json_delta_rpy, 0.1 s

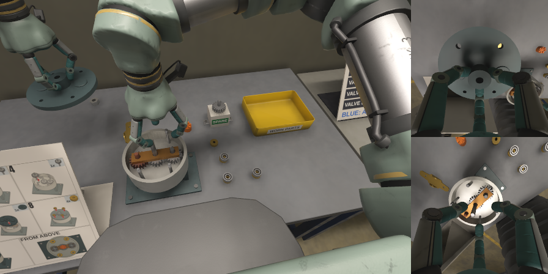R 407 37 219, 8 2 -100, -97 -24 -8, 52, tips 0 -34 146, 29 17 147, -29 17 146. L 589 276 260, 0 0 -100, 50 -87 0, 33, tips 0 25 145, 22 -12 146, -21 -12 146. Camera 102 -11 574, 60 -12 -79, -18 -98 0

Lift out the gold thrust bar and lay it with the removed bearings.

{"right": {"position": {"x": -0.1, "y": 2.7, "z": -15.6}, "rotation": {"roll": 0.2, "pitch": 0.1, "yaw": -2.3}}, "left": {"position": {"x": -0.2, "y": 0.4, "z": 0.0}, "grip": 0.13}}
